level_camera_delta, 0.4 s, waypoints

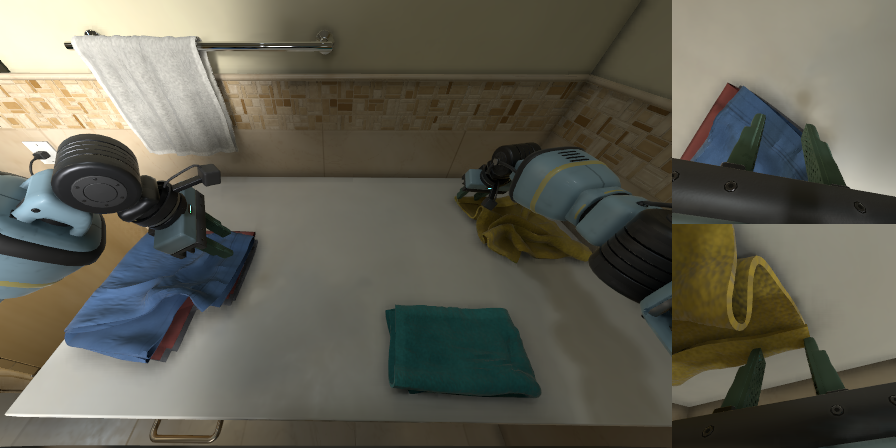R 422 447 561, 6 88 47, -99 -1 13, 42. L -220 339 281, 26 92 28, 34 18 -92, 39. Base. Head 0 46. Camera 1258, 0 72 70, 100 0 0

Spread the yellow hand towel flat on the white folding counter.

R500501500499501500497 L500501500500500500500 B499500500 E498500
